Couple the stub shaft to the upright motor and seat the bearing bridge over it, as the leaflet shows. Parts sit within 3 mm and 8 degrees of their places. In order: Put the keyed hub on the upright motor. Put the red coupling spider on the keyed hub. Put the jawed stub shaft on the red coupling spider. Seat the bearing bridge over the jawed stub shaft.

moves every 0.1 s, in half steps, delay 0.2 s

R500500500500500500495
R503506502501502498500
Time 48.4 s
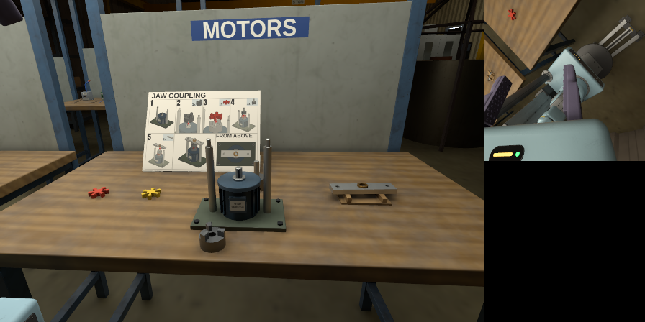C520 R449492313500585553571537440072e368452292

R508516509500504497500
R515532517499508494500
R522548524499512492500
R527560531497516490500
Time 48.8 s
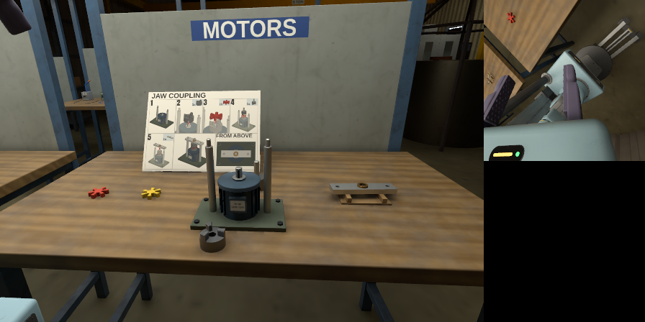C520 R451495315504585552570535438067e367452292

R529568535497516490500
R532574537497516490500
R535578540497516490500
R535582542497516490500
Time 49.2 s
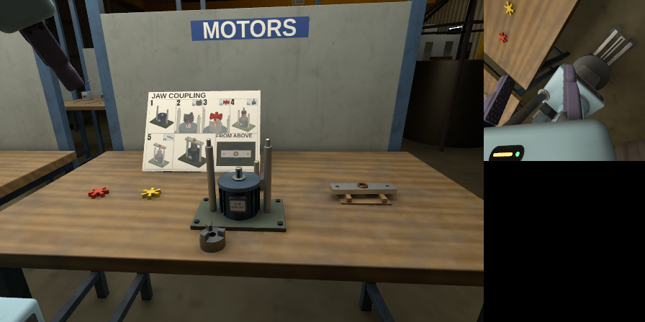C520 R457510322515585550564529429067e369452293

R536584545498514493500
R537588546498512493500
R537588546498512493500
R535588547499512492500
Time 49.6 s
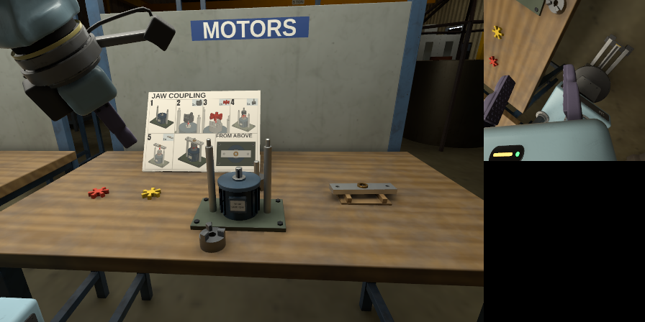C520 R465528332525585546558524422067e379452294

R536590548499512492500
R533588548497512490500
R529586548497514490500
R520576546499514489500
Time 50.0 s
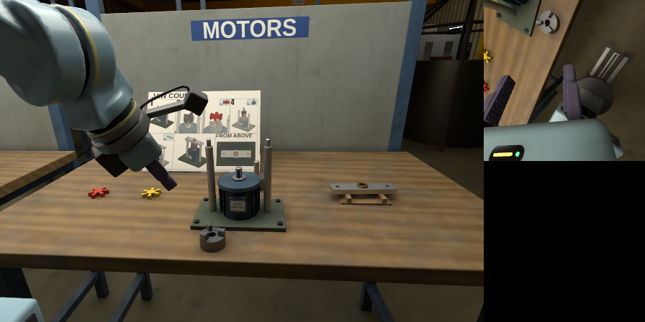C520 R473547342534584541552520417067e394455298

R517566543500514487500
R512556537497516488500
R508546532496516489500
R500538533497516488500
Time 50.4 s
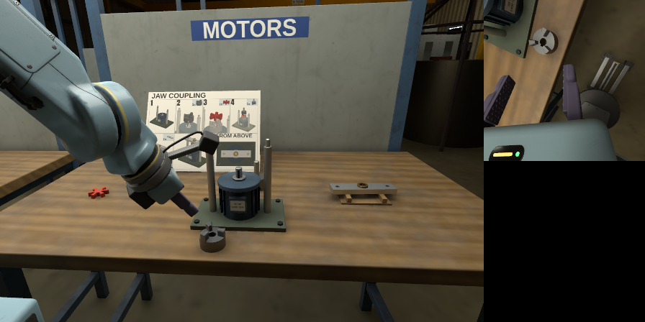C520 R477562351545582535543514411067e408460302

R500536530498520486500
R497532533497524485500
R492530534494526485500
R488524529494526485500
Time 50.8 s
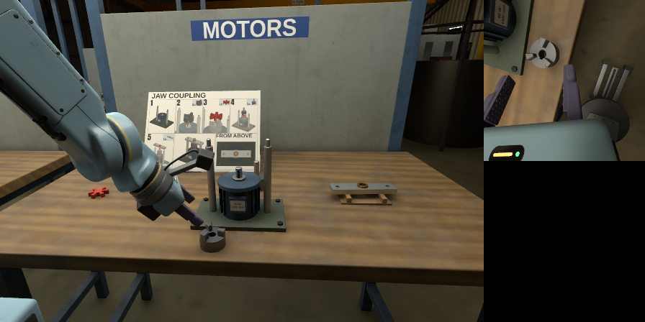C520 R477570357558578525531508405067e418465306

R489518524494524485500
R491512518494520488500
R492506514496516492500
R495504506498510496500
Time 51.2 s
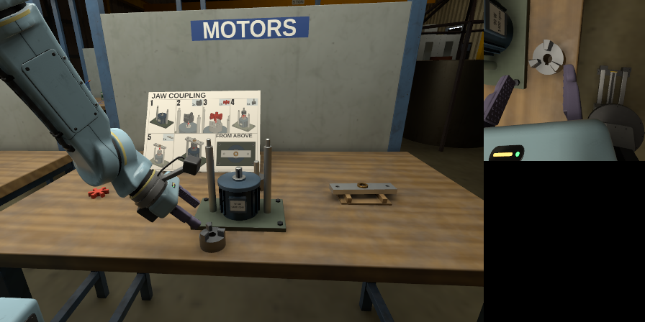C520 R475574363569572511514501401067e420469317

hold
hold
R502500501
R508508499
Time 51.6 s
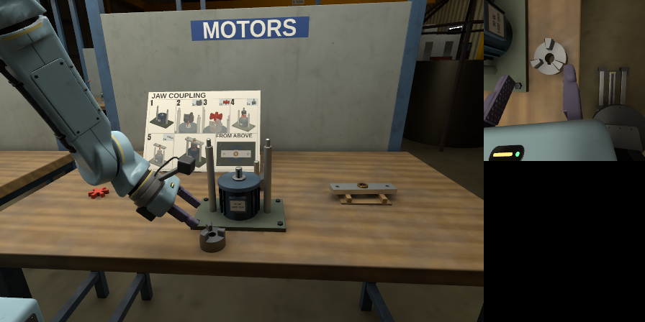C520 R474575364570571507509500400067e420469320

R518518496
R529534495500498500500
R532544497
R529546502
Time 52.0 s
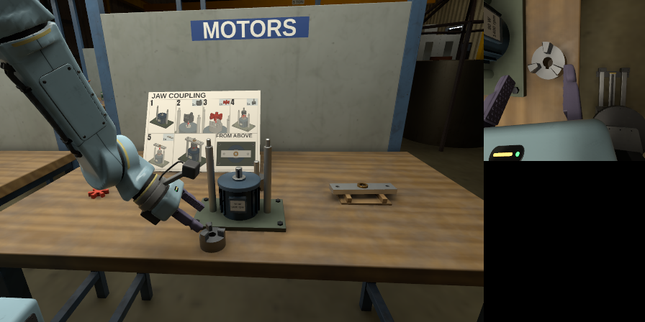C520 R477577363570571507510500400067e422471320

R520540507498498499495
R511528509
R508518506
R505508504
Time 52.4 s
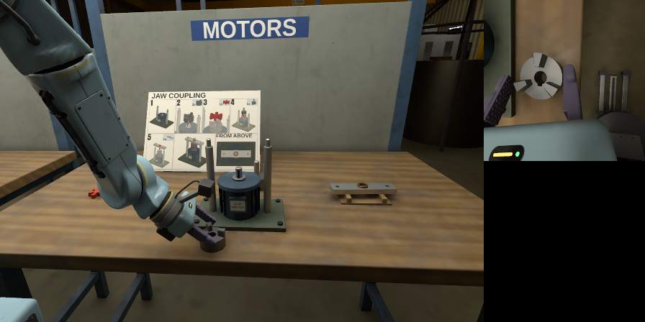C520 R482587364570571507511499401065e431478323

hold
hold
R500498500502500501460
R500500500502500501460
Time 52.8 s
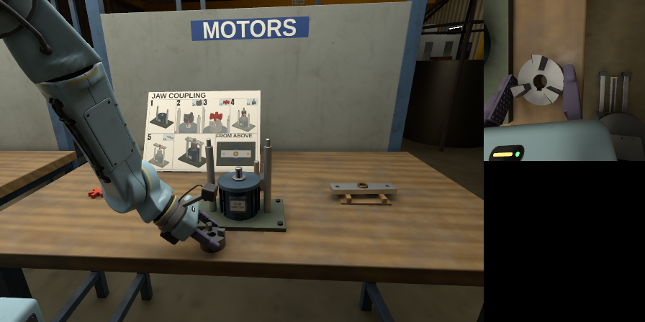C520 R483588365571570507511499401062e433480324

R500500500500500500460
R500500500500500500490
R500500500500500500490
R500500500500500500490
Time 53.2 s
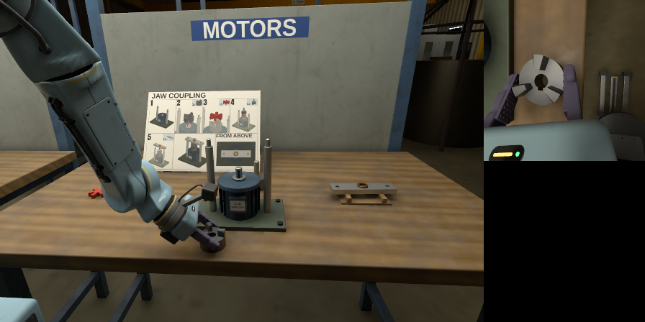C520 R483588365570571508511500401054e433480324

R500498500
R500486500500498500500
R503468502500494500500
R507446508500484500500
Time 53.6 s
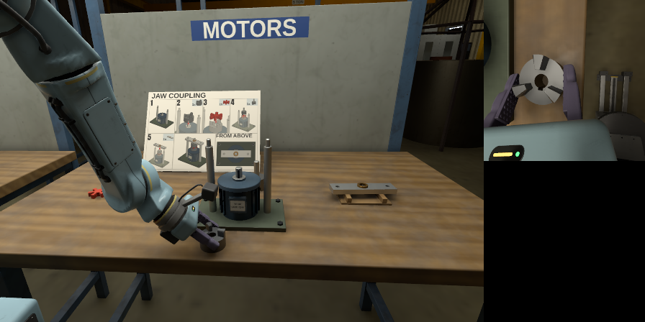C520 R483588365570571508511499401054e433480324

R512430514502472501500
R517430518502464501500
R518436519502462501500
R517442523500460500500
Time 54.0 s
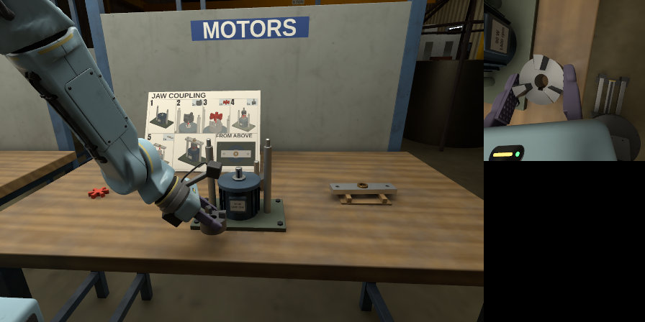C520 R485575367567572520530499404054e426472316

R516448522500460500500
R516454522500462500500
R519456522502462501500
R517460523503460500500
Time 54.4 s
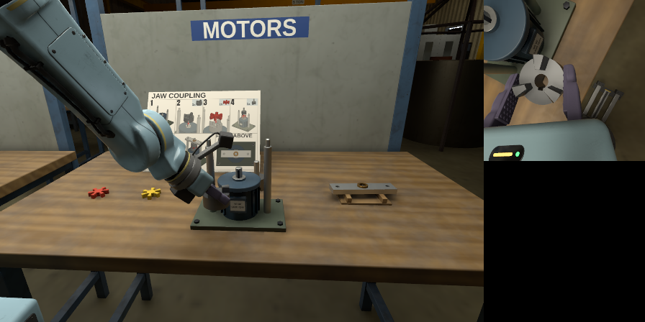C520 R489564372558572538556499417054e423468309

R516464525501462498500
R515468527500462500500
R512470530502460501500
R513476525502462501500
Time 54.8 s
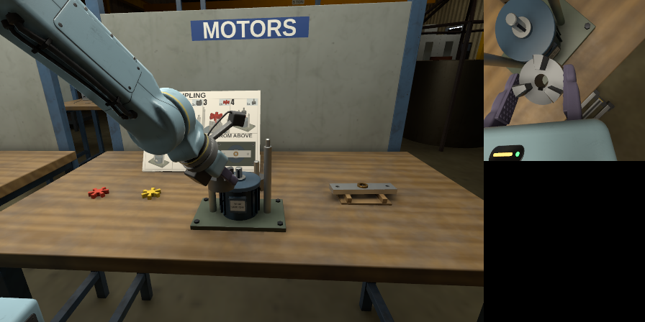C520 R492556378544572554578499437054e424469305

R515478527503462500500
R513480533501462498500
R514482531500462500500
R512486534502462501500
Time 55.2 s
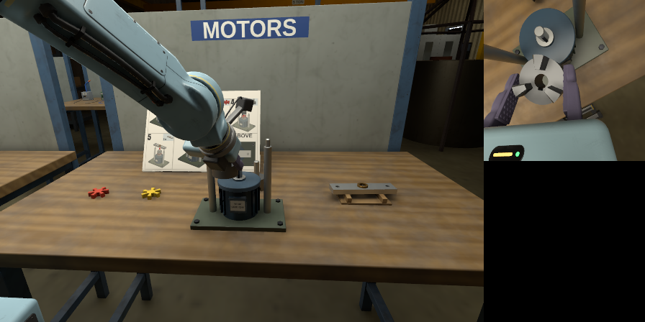C520 R495552384527572565593499462054e430472304

R512490534503462500500
R511494539503462500500
R510496543502462501500
R512500550502462501500
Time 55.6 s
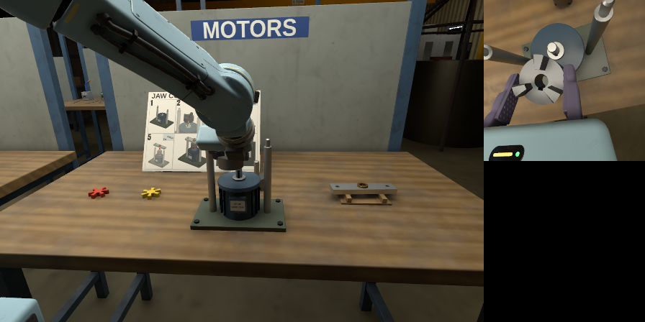C520 R498550392507571570600499491054e439480306

R512502550502466501500
R508502542502476501500
R505502529500486500500
R502500514500494500500
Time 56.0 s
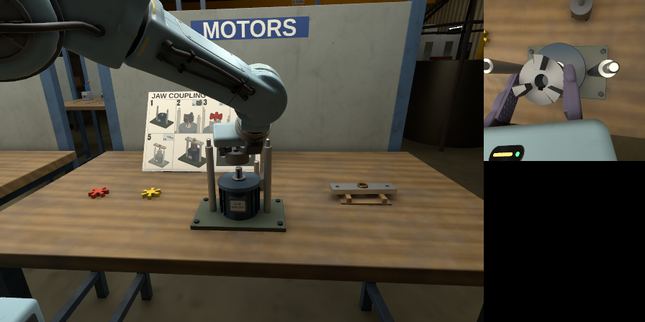C520 R500551402489571570599500515054e448491314

R501500506500496500500
hold
R500496500502500501500
hold
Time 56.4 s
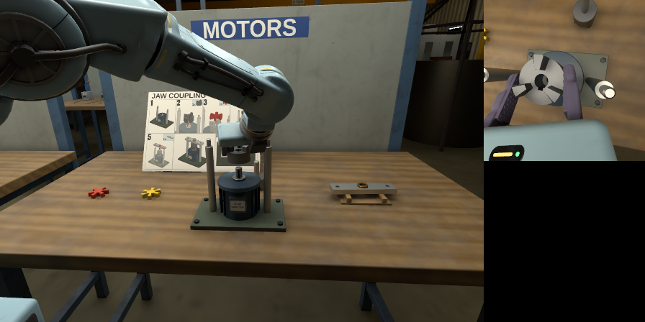C520 R501551404487571569598499519054e449493316

hold
R498512499499500502500
R497524498498500503500
R498524499
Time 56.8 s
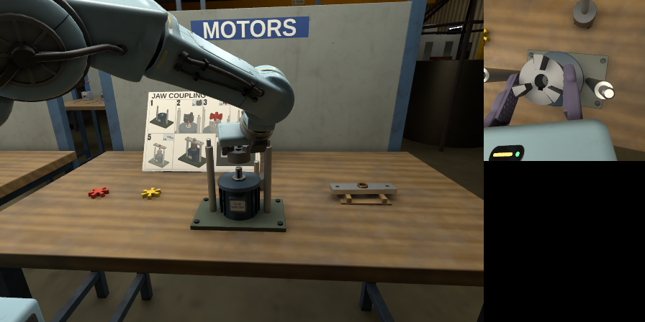C520 R501552404487571569598500519054e449494316

R500516497
R500516497
R501518498
R500518500
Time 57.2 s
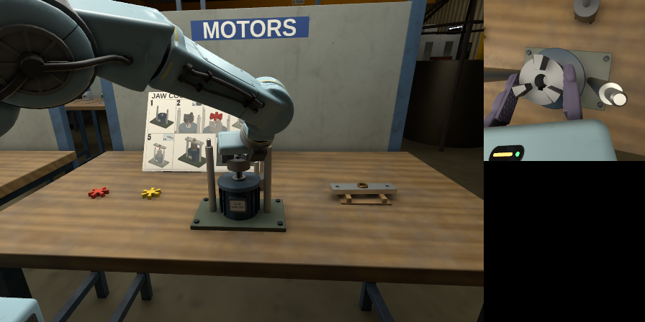C520 R501557404486571569598501519054e450495316

R500516500
R498514499
R501512498
hold
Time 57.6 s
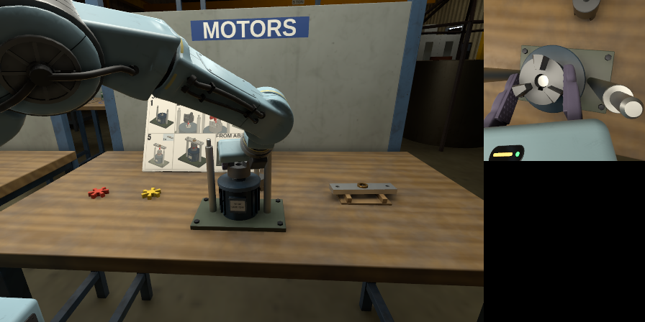C520 R501561404486571569598501519054e451497316

hold
R500502500500500500510
R500502500500500500508
hold
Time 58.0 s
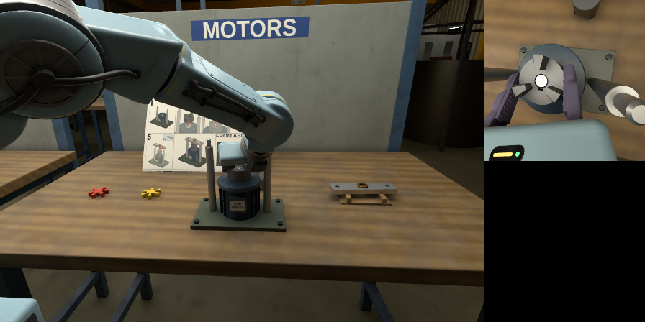C520 R501562404486571569598501519055e452498316

hold
R500498500
R504486495
R507470488
R500454474
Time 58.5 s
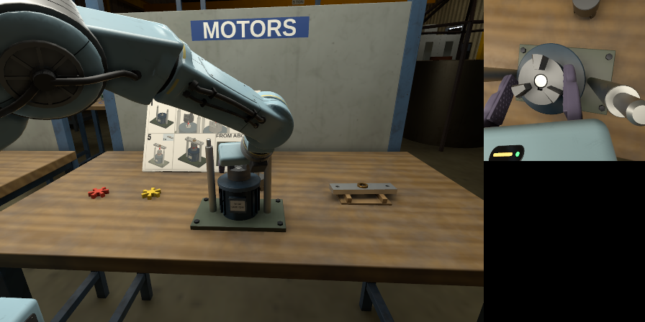C520 R501562404486571569598501519062e452497316

R482446464500498500500
R450452457
R421468455502496501507e455434443
R402490467503494500500e455442447
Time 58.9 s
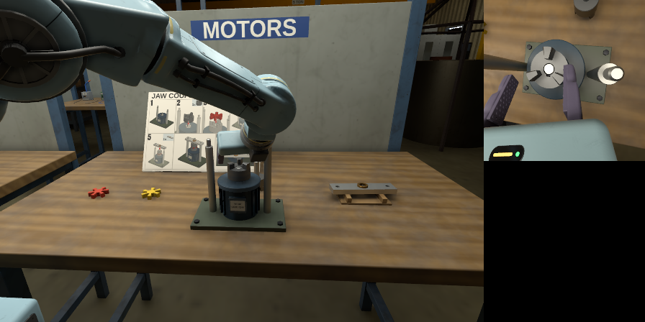C520 R499552398486571569598501520062e446488310

R394506484502494501500e455452463
R390518501500494500500
R392524513500494500500
R398530525500494500500
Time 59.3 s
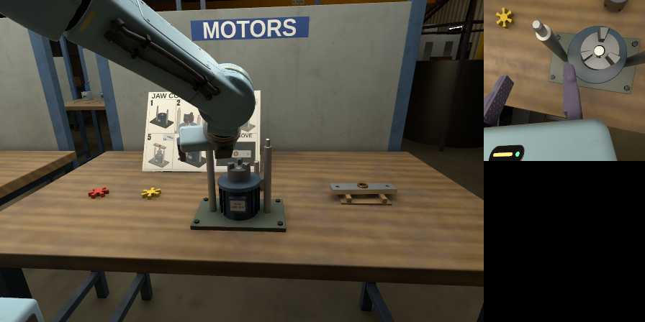C520 R480550392484570570597500522069e439479302

R400534534
R401536543500496500500
R406536546500496500500
R409536549499496502500
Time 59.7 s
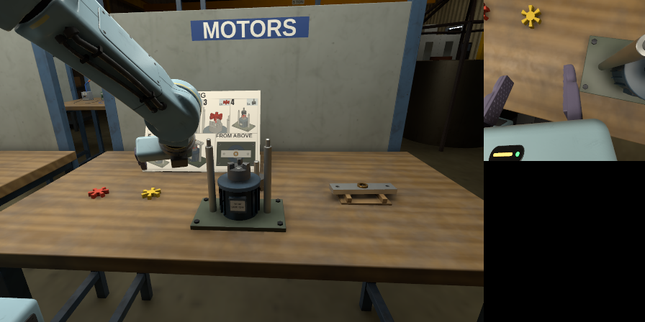C520 R458556397482570569597500526069e433475303

R410536552499496502500
R410538554500496500500
R413538557500496500500
R413536557500496500500
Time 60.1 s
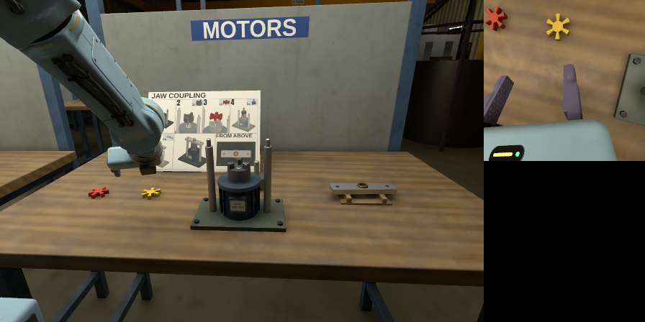C520 R435565409479570568596500529069e435478314

R412534556500496500500
R413536554
R415536555500498500500
R419534553500496500500
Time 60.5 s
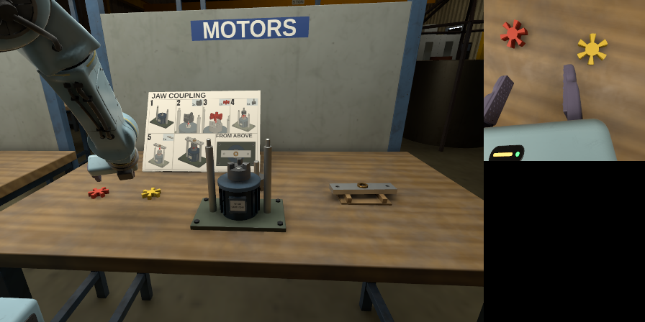C520 R419572420478570567595500531069e436483324

R426530547
R446520534500498500500
R467512523e484508533
R485506509e488500516
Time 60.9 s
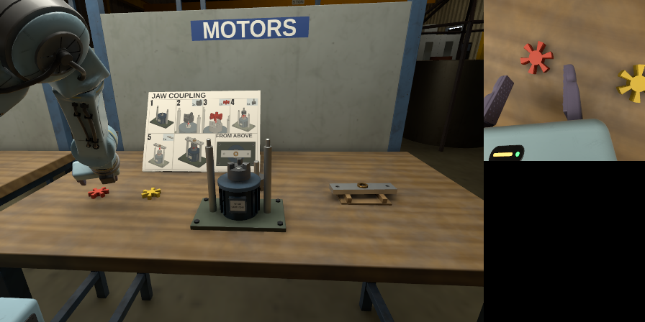C520 R400580433476571567594500533069e435492341

Re496500505
hold
hold
R500512503
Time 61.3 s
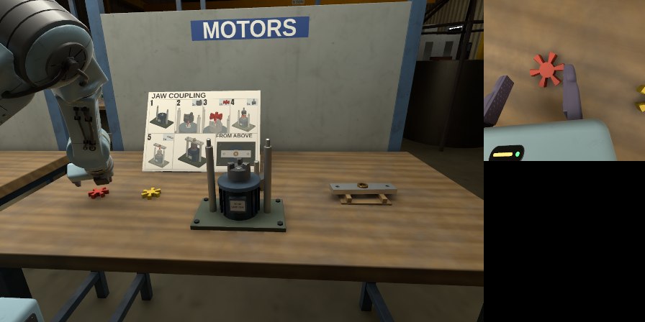C520 R397581435476571567594500534069e434492343

R500524507
R496534512500498500500
R492536514500498500493
R491530511
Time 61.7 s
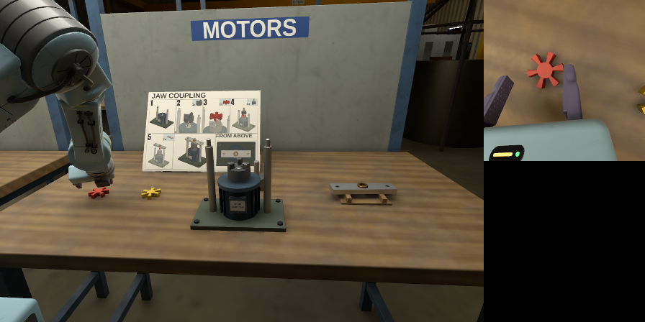C520 R397585436476571567594500534069e436497346

R492518507
R494508501
hold
hold
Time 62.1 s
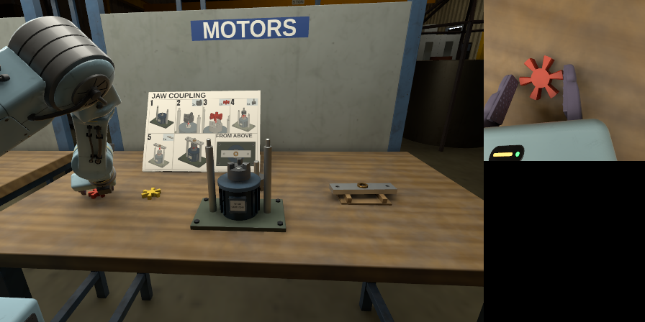C520 R395590438475571566594500535062e437502349

R500500500500500500460
R500500500500500500460
R500500500500500500460
R500500500500500500490
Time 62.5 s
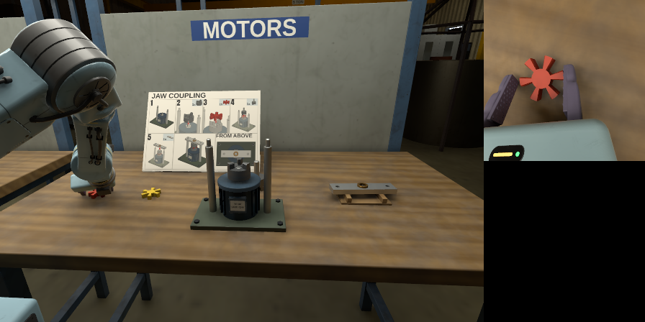C520 R395591438475571566594500535059e438502349

R500500500500500500490
R500500500500500500490
R500498500
R503488500
